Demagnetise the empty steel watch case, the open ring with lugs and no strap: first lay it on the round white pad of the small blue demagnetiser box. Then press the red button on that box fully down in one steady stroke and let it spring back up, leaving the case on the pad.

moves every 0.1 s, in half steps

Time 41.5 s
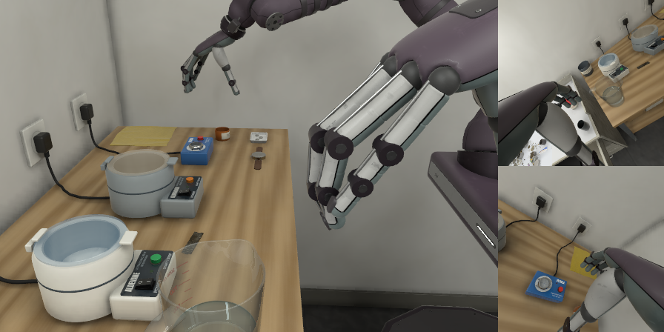C525 R473568506500600500404500529114t515476637i521610641m504609641r488608636l472610619e590503518 L527539309500600500600500493114t515524637i521391641m504391641r487390636l472389618e642503321

hold
hold
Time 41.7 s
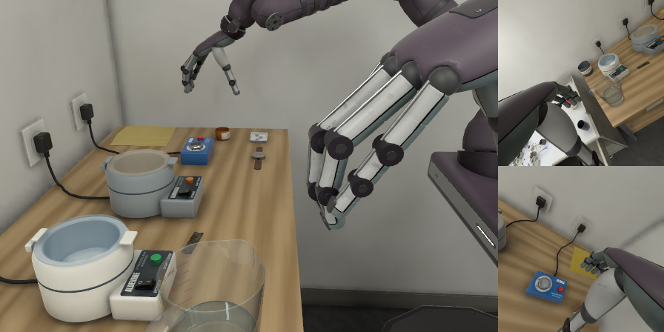C525 R473568506500600500404500529114t515475637i521609641m504609641r488610636l472611618e590503518 L527539309500600500600500493114t515524637i521391641m504391641r487390636l472389618e642503321

hold
hold
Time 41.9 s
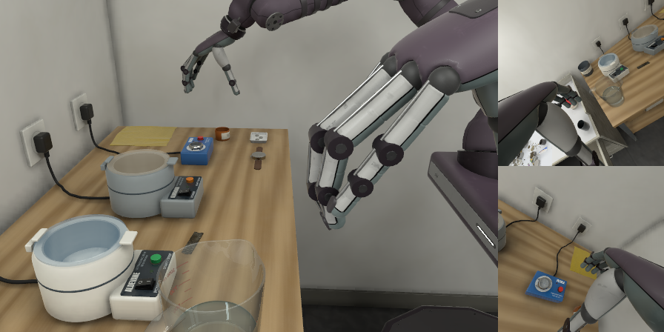C525 R473568506500600500404500529114t515475637i521609641m504609641r488610636l472611618e590503518 L527539309500600500600500493114t515524637i521391641m504391641r487390636l472389618e642503321

hold
hold
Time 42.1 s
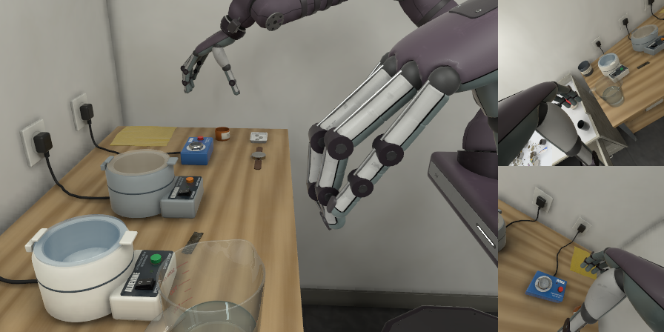C525 R473568506500600500404500529114t515475637i521609641m504609641r488610636l472611618e590503518 L527539309500600500600500493114t515524637i521391641m504391641r487390636l472389618e642503321

hold
hold
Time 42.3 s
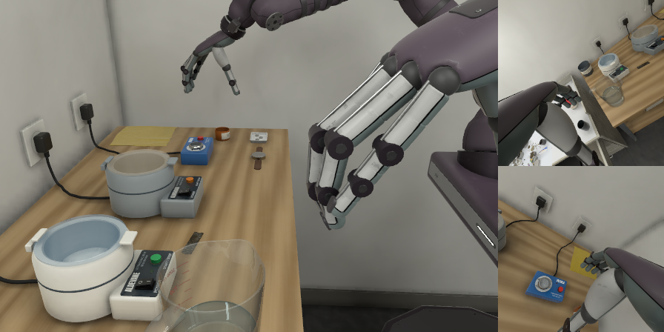C525 R473568506500600500404500529114t515475637i521609641m504609641r488610636l472611618e590503518 L527539309500600500600500493114t515524637i521391641m504391641r487390636l472389618e642503321

done
